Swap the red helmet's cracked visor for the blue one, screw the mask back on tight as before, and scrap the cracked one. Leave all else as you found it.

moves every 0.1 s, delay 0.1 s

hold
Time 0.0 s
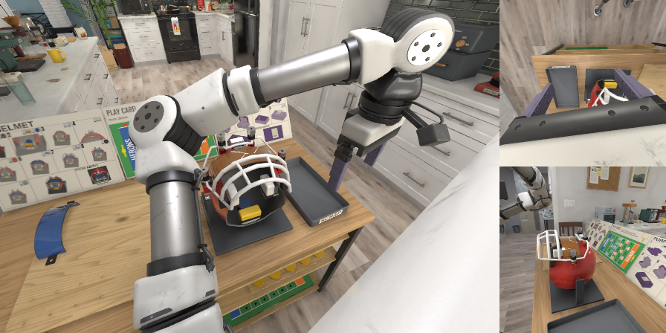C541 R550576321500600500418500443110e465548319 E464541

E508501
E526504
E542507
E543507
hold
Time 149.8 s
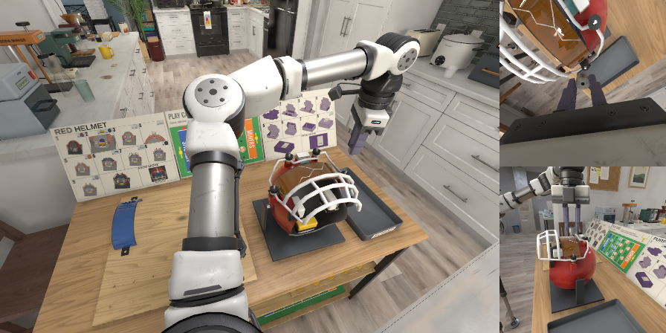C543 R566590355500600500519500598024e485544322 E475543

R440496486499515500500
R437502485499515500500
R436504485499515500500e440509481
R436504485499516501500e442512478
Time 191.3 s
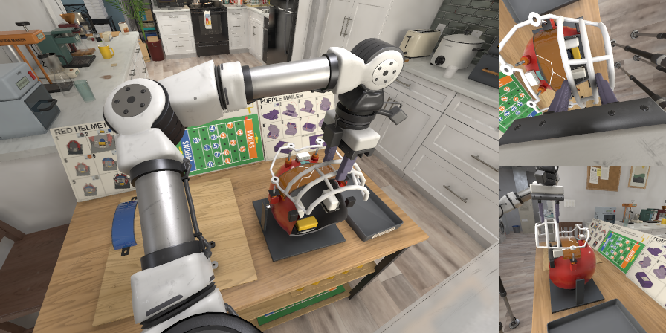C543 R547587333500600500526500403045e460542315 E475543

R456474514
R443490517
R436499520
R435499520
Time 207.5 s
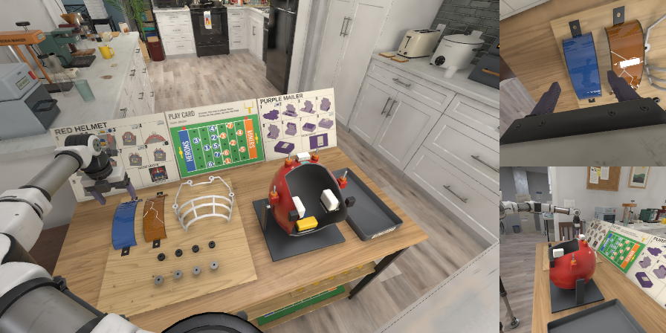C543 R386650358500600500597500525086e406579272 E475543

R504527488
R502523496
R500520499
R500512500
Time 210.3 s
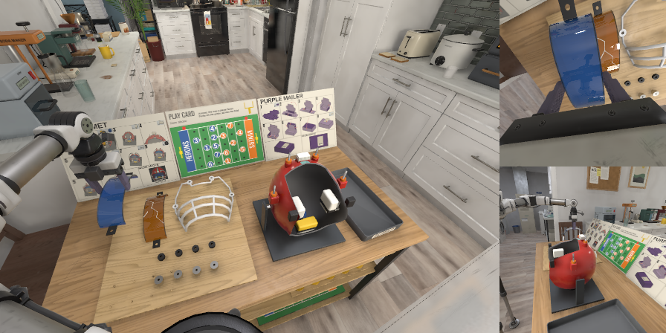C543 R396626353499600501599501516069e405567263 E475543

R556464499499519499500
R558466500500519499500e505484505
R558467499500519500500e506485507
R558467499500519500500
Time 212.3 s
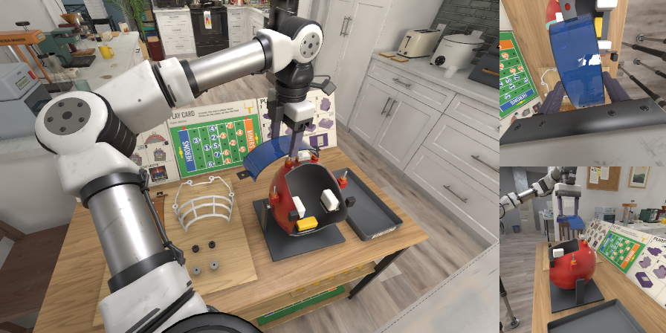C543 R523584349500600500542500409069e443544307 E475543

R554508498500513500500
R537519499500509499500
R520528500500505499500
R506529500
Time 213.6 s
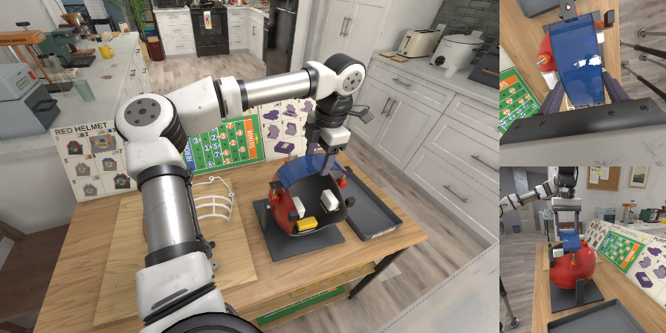C543 R543599349500600500526500404069e459550319 E475543

R500506500
R500506500
R500506500
R500506500
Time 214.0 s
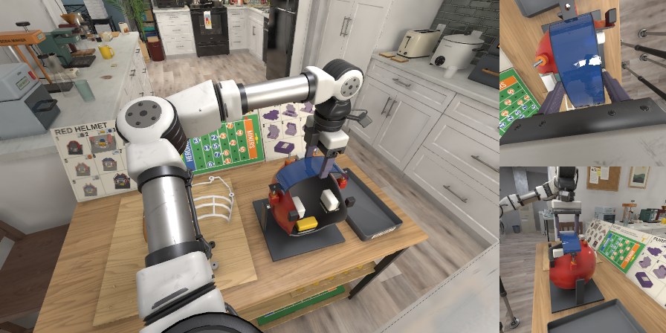C543 R543601349500600500527500404069e459551319 E475543

R500506500
R500506500
R500505500
R500505500
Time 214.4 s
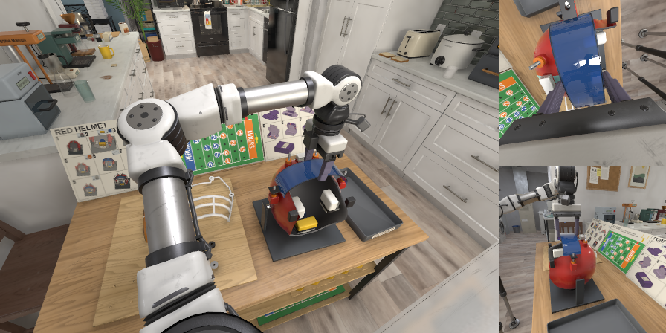C543 R543604349500600500526500404069e459552319 E475543

R500506500
R500506500
R500506500
R500505500
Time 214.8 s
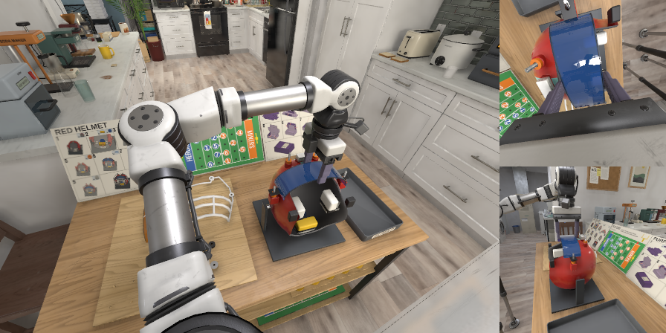C543 R543606349500600500526500404069e459553320 E475543

R500503500
hold
hold
R500500500501500500511
hold
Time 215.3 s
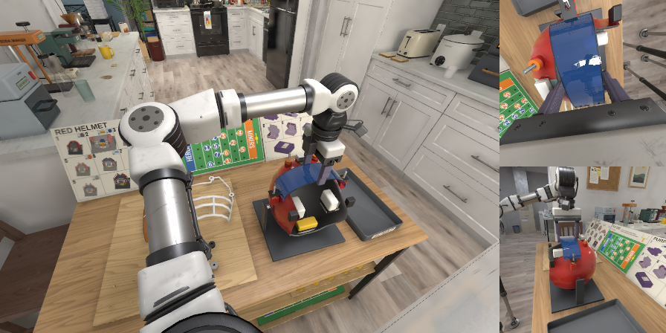C543 R543607349500600500527500404069e458554320 E475543

hold
hold
hold
hold
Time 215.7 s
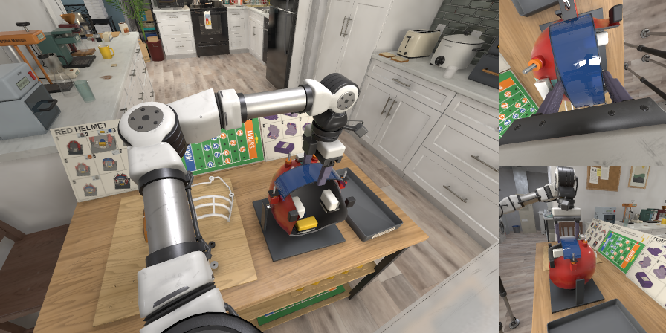C543 R543607349500600500527500404079e458554320 E475543

hold
hold
R500489500
R499477500
R495462498
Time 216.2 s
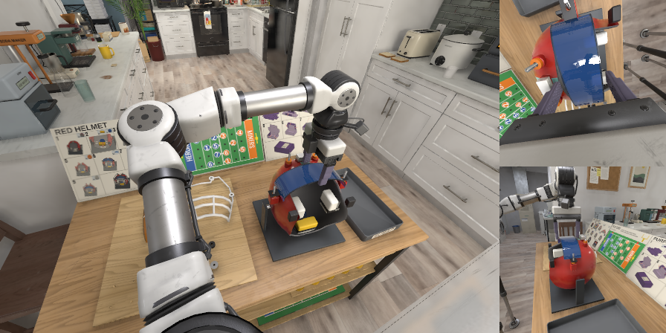C543 R543604349500600501526500404080e458553319 E475543

R488457495499500500500
R470468487
R452487480
R442499477
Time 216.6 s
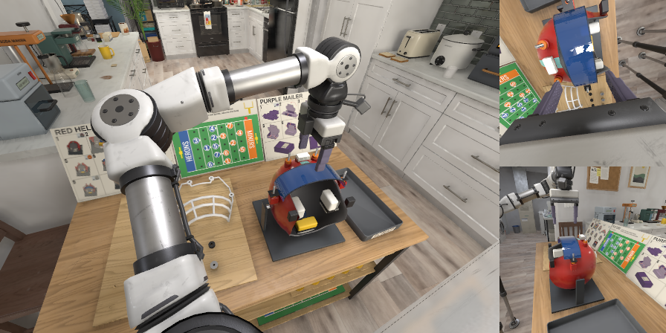C543 R535591346500600500526500404080e454546315 E475543

R441503476
R441505476
R440507478500501501480
R439513485e455522460
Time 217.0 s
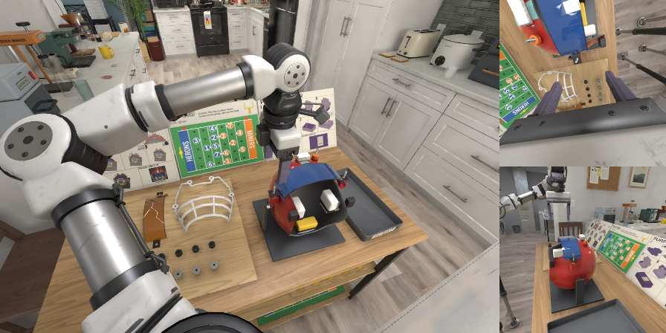C543 R511592336500600500526500404080e432549301 E475543

R440519493
R444528504e469515462
R449534513e478509468
R456539522e485515481
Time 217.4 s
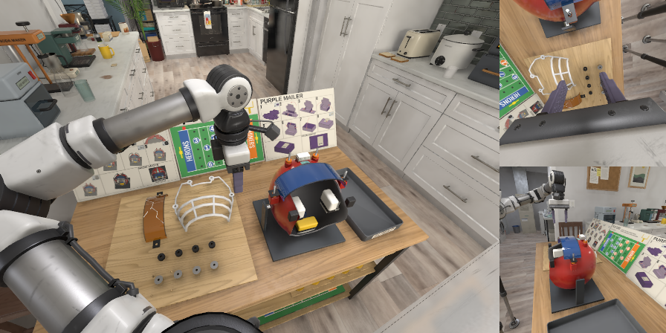C543 R484602336500600501525501403060e414557281 E475543

R462542528
R465543532
R467544533
R468544534500500500500
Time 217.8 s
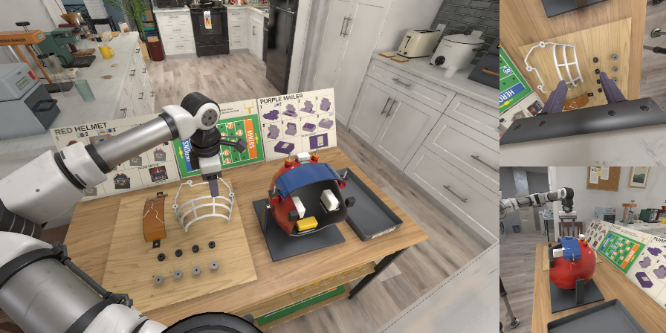C543 R471617346500600500525500403060e411565280 E475543

R469544534
R473544530
R478543523
R488535514
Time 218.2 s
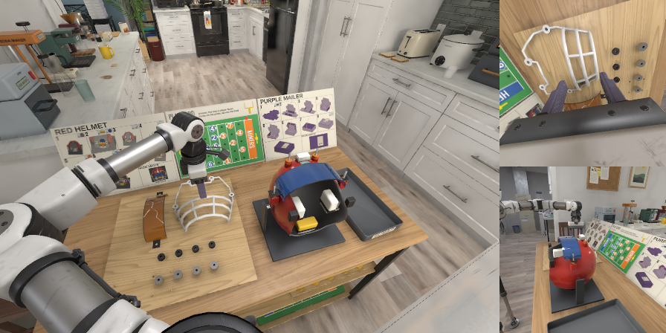C543 R459636359501600499525499403060e411574283 E475543

R496525506
R500513501
hold
hold
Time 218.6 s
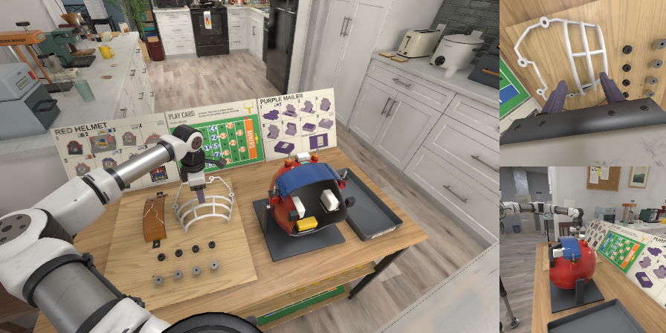C543 R457645362500600500525500403060e412580284 E475543

hold
R500508501
R500517500
R500523500
R500523500
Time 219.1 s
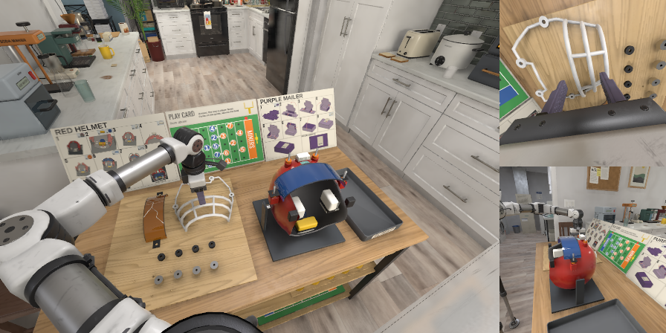C543 R457648362500600500525500403060e412582284 E475543

R500520500
R500516499
R500509500
R500504500
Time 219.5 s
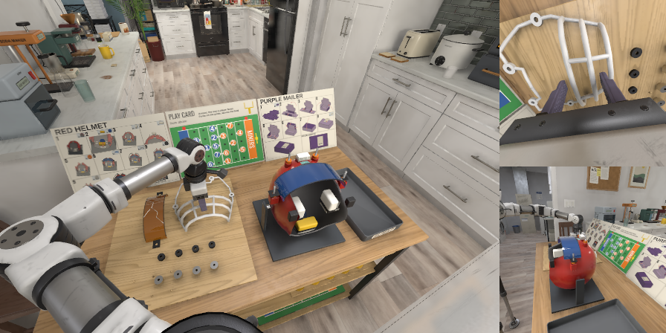C543 R457656362500600500525500403060e412586284 E475543

hold
R500500500500500501460
R500500500500500501460
R501500500500500500460
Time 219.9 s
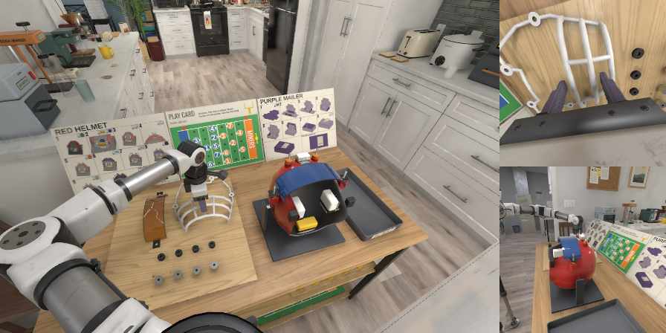C543 R457657362500600500525500403060e412586284 E475543

hold
hold
R500500500500500500460
R499500500500500500490
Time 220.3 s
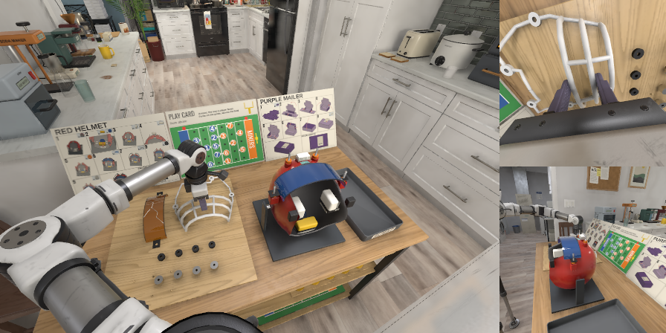C543 R457657362500600500525500403045e412586285 E475543

R499500500500500500490
R500500500500500500490
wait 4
R500488500
R500475500
R500456501
R501442500e499475498
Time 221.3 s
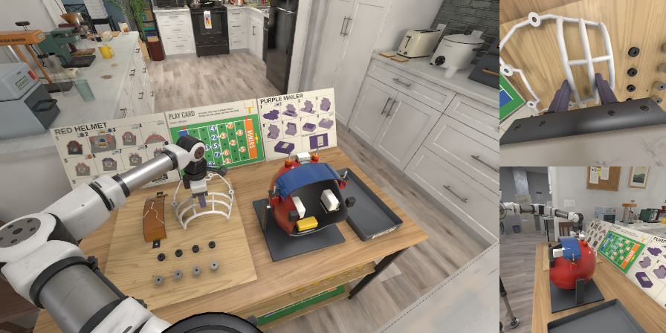C543 R457651361500600500525500403045e412584284 E475543

R502434500
R504433499
R510434497
R516435495
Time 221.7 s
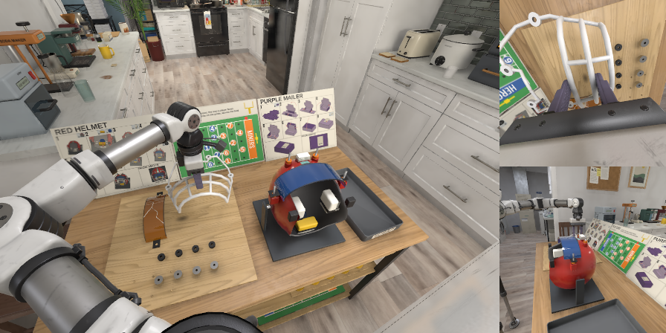C543 R458625361500600500525500403045e412572284 E475543

R521436494
R524437493
R527439492
R531442491
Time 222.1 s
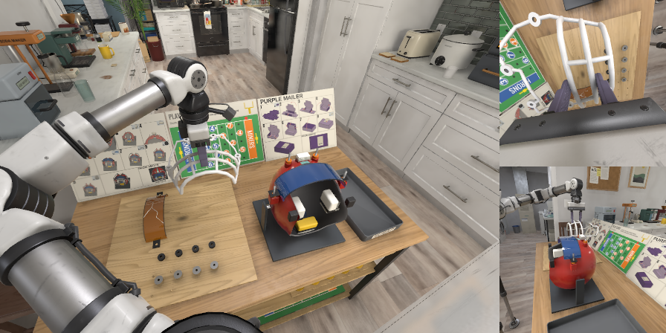C543 R467599358500600500526500403045e416558285 E475543

R539449488
R547458486
R556473483
R561485482
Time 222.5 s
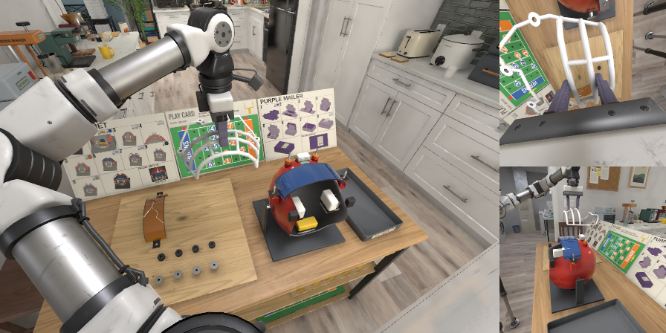C543 R484579353499600500526500403045e424546289 E475543

R563494481
R563497480
R563499480e529495524
R563499480e533504530
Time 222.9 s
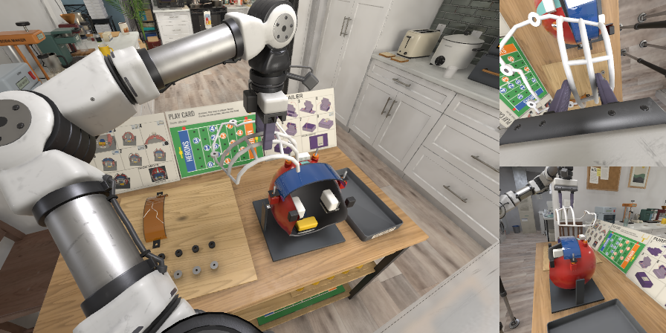C543 R510577345499600500526500403045e435539297 E475543

R563499480e537501529
R563500480e541501528
R558503482e541506527
R550509484e536507522
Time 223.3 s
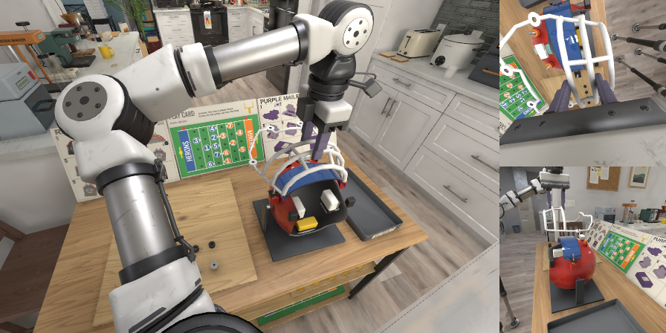C543 R539578336499600500526500403045e455540312 E475543

R532519490500500499500
R516528495
R504529499
R501523500
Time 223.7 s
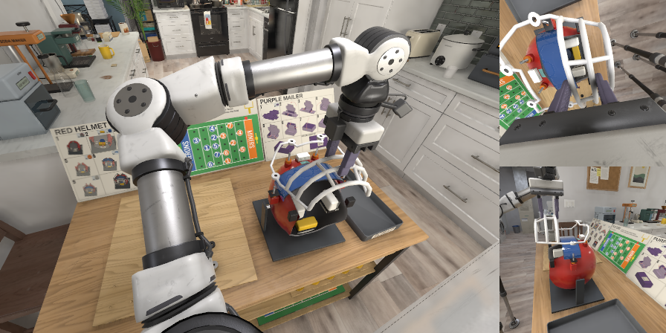C543 R548587333500600500526500403045e461543316 E475543

R500513500
hold
hold
hold
R499500501
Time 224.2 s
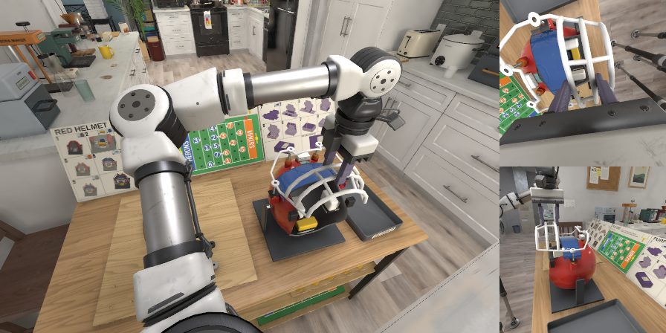C543 R548592333500600500526500403045e460546317 E475543

R499502501
R500504501
R500504500
R500504500
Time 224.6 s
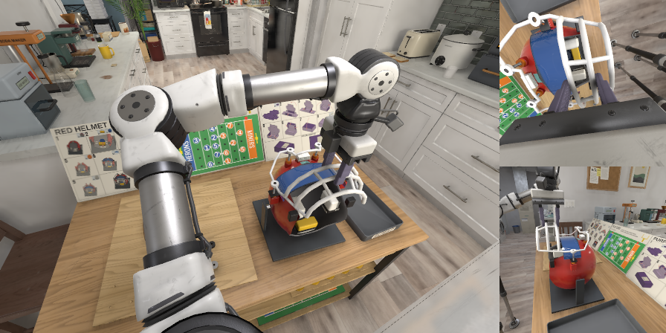C543 R548593333500600500526500403045e460546317 E475543

R500505500
R500505500
R500504499
R500504500
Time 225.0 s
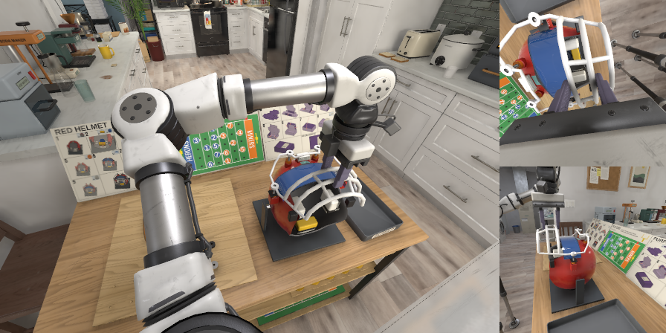C543 R548596333500600500526500403045e460547318 E475543

R500504500
R500505500
R500505500
R500505500
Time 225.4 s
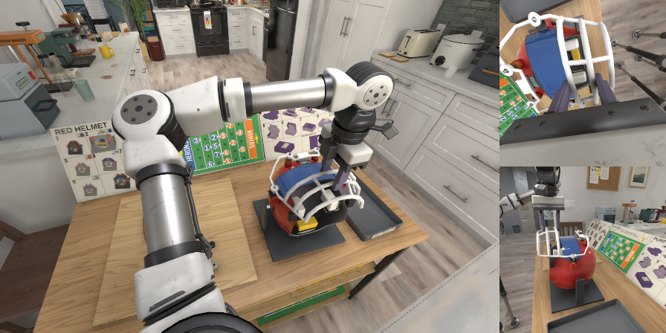C543 R548598333500600500526500403045e459548318 E475543

R500504500
R500504499
R500503499
R499502500
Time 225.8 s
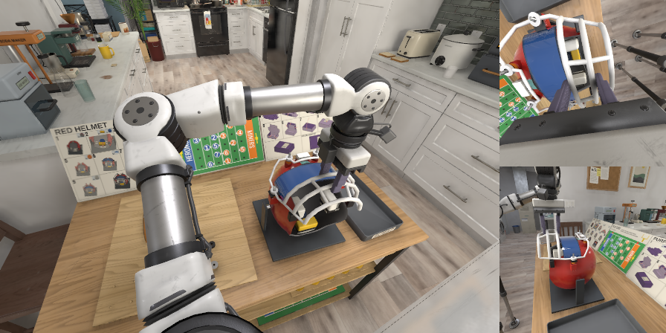C543 R548600333500600500526500403045e459549318 E475543

hold
R500499500
hold
R500500500500500500513
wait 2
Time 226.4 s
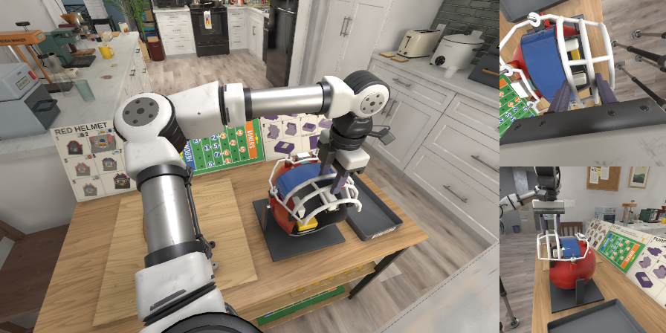C543 R548601333500600500526500403045e459549318 E475543

hold
hold
hold
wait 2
R500489500
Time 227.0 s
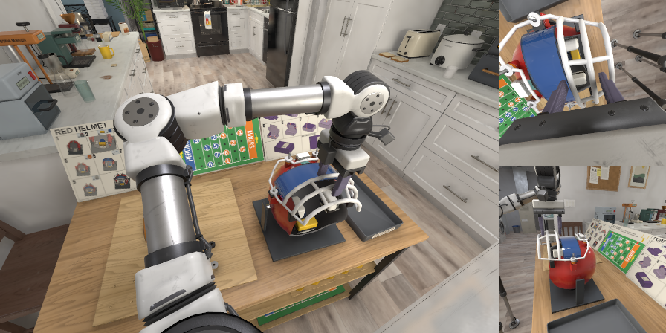C543 R548601333500600500526500403058e459549318 E475543

R498478500
R486471498500497500500
R470472497500493500500
R452482495500488500500
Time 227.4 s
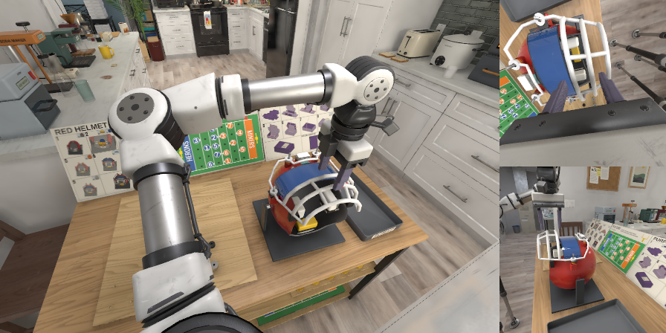C543 R544592333500600500528500404058e454545314 E475543

R442495494500486500500
R436502494500485500500
R435504493500485500500
R436506493500484501500
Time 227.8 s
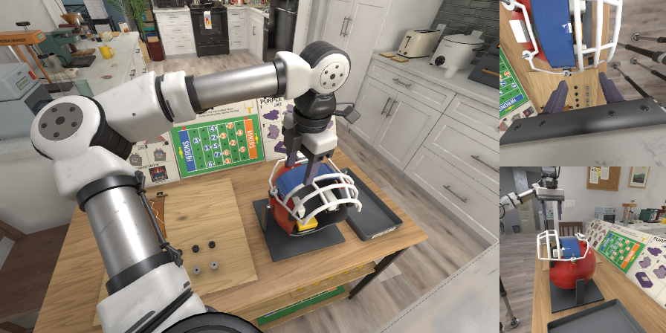C543 R523589331500600500544500410058e438545304 E475543

R436509493499484501482e456515457
R437514494499485500500
R438520494500485500500
R441527494500485501500
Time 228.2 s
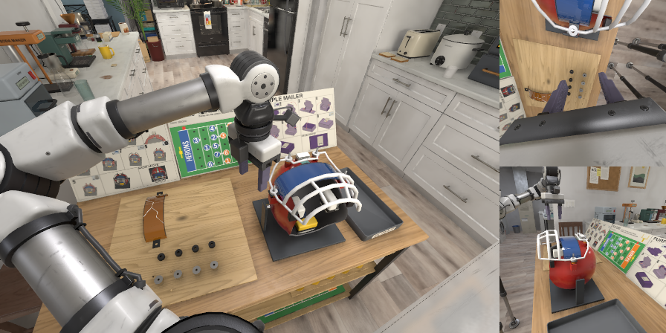C543 R497593328501600500563500422051e419551286 E475543

R444532493499486501500
R448537494499487501500
R450541495500487500500
R451543495500487500500
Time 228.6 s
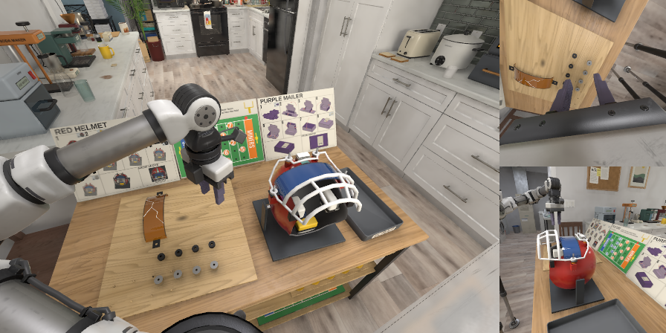C543 R474605325500600500578500437040e407561267 E475543

R451543495500487501500
R452543495500487501500
R452543494500487501500
R452543494500487500500
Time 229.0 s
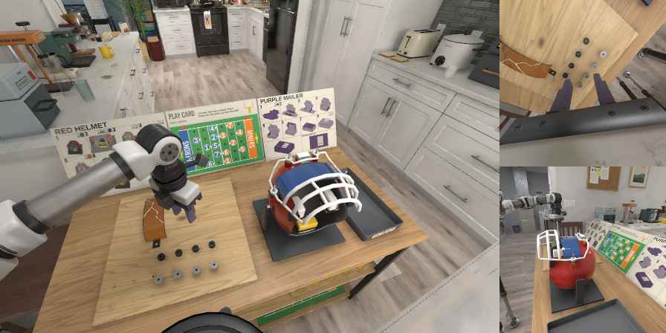C543 R454623324500600500588500453040e401571251 E475543

R452543494500488501500
R455546495500489501500
R461549496501490501500e501527480
R473552497501492500500e502529488
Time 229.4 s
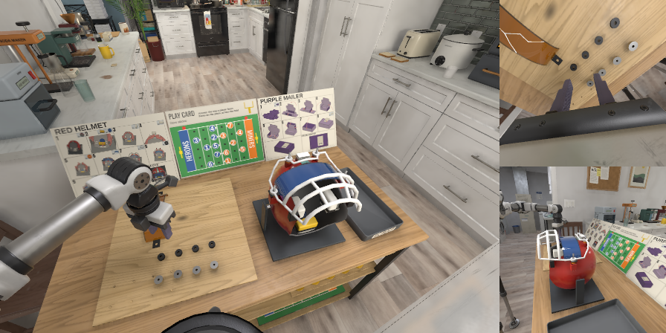C543 R434642321500600499595500469040e400581238 E475543

R485551498e503528496
R494541500500499501500
R499528500
R500514500
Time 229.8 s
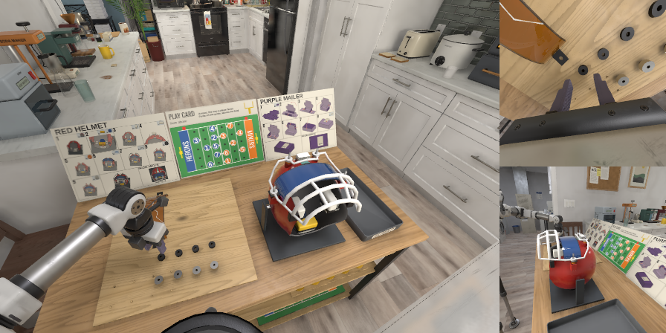C543 R427662321500600500597500476040e401592235 E475543

hold
hold
hold
R501508500
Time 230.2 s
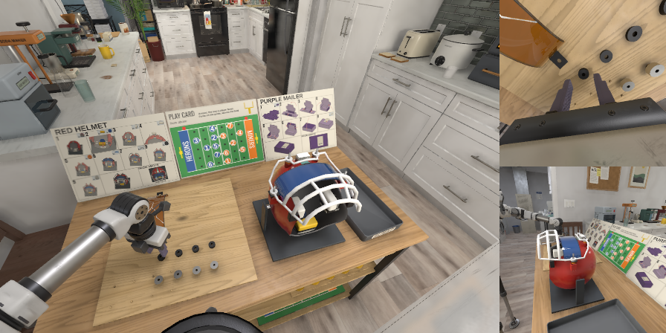C543 R426666321500600500597500476040e401593235 E475543

R502517499
R501522499
R500519500
R500511500
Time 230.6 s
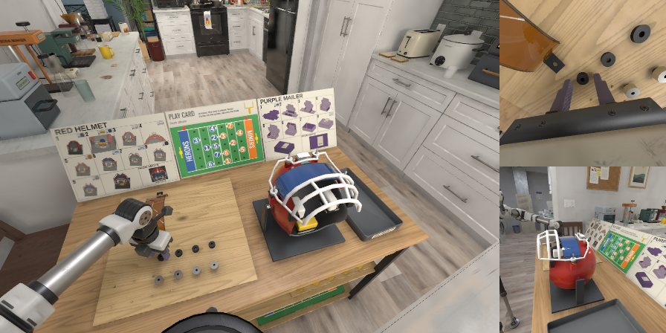C543 R427673320500600500597500476040e402596236 E475543

R501504500
hold
R500500500500500500460
hold
hold
